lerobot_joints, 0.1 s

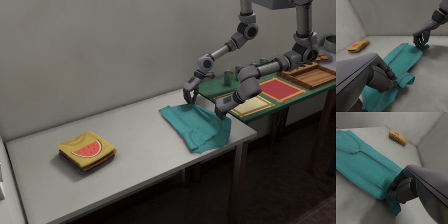R joints -18 -1 83 -160 30 158, 337 -105 842, -2 11 -99, 99 16 0, 0, tips 13 40 125, 21 51 126, 5 53 126, -11 47 122, -28 49 110. L joints -25 -3 108 33 -57 -32, 281 145 900, -12 -30 -95, -91 41 -1, 0, tips 14 -38 125, 21 -50 125, 5 -50 126, -11 -47 121, -28 -48 109. Torso joints 687. Base. Camera 926 1294 1703, -26 -81 -52, -95 32 -2
{"right_j1.pos": -17.8, "right_j2.pos": -1.0, "right_j3.pos": 82.5, "right_j4.pos": -159.7, "right_j5.pos": 30.5, "right_j6.pos": 157.6, "right_grip.pos": 0, "right_thumb_x.pos": 13.1, "right_thumb_y.pos": 40.4, "right_thumb_z.pos": 124.6, "right_index_x.pos": 20.8, "right_index_y.pos": 51.3, "right_index_z.pos": 125.6, "right_middle_x.pos": 5.0, "right_middle_y.pos": 52.7, "right_middle_z.pos": 126.4, "right_ring_x.pos": -10.8, "right_ring_y.pos": 47.2, "right_ring_z.pos": 121.6, "right_little_x.pos": -28.4, "right_little_y.pos": 48.8, "right_little_z.pos": 109.5, "left_j1.pos": -25.5, "left_j2.pos": -2.9, "left_j3.pos": 107.8, "left_j4.pos": 33.0, "left_j5.pos": -57.5, "left_j6.pos": -31.6, "left_grip.pos": 0, "left_thumb_x.pos": 13.9, "left_thumb_y.pos": -37.6, "left_thumb_z.pos": 125.2, "left_index_x.pos": 20.6, "left_index_y.pos": -49.9, "left_index_z.pos": 125.5, "left_middle_x.pos": 5.0, "left_middle_y.pos": -49.6, "left_middle_z.pos": 125.5, "left_ring_x.pos": -10.8, "left_ring_y.pos": -47.1, "left_ring_z.pos": 121.5, "left_little_x.pos": -28.3, "left_little_y.pos": -48.4, "left_little_z.pos": 109.1, "t1.pos": 687.3, "forward.pos": 0.0, "left.pos": 0.0, "turn_left.pos": 0.0}

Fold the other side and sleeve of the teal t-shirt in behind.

{"right_j1.pos": -17.2, "right_j2.pos": -0.9, "right_j3.pos": 82.6, "right_j4.pos": -159.7, "right_j5.pos": 31.3, "right_j6.pos": 158.3, "right_grip.pos": 0, "right_thumb_x.pos": 21.3, "right_thumb_y.pos": 80.7, "right_thumb_z.pos": 101.3, "right_index_x.pos": 18.6, "right_index_y.pos": 29.5, "right_index_z.pos": 114.3, "right_middle_x.pos": 5.0, "right_middle_y.pos": 38.5, "right_middle_z.pos": 118.8, "right_ring_x.pos": -11.2, "right_ring_y.pos": 47.1, "right_ring_z.pos": 121.6, "right_little_x.pos": -28.7, "right_little_y.pos": 48.7, "right_little_z.pos": 109.5, "left_j1.pos": -22.8, "left_j2.pos": -2.9, "left_j3.pos": 107.6, "left_j4.pos": 31.8, "left_j5.pos": -59.8, "left_j6.pos": -29.6, "left_grip.pos": 0, "left_thumb_x.pos": 21.5, "left_thumb_y.pos": -80.3, "left_thumb_z.pos": 100.6, "left_index_x.pos": 18.6, "left_index_y.pos": -24.9, "left_index_z.pos": 112.5, "left_middle_x.pos": 5.0, "left_middle_y.pos": -37.8, "left_middle_z.pos": 118.7, "left_ring_x.pos": -11.2, "left_ring_y.pos": -47.0, "left_ring_z.pos": 121.5, "left_little_x.pos": -28.4, "left_little_y.pos": -48.3, "left_little_z.pos": 109.1, "t1.pos": 687.3, "forward.pos": -0.2, "left.pos": 0.1, "turn_left.pos": 0.0}
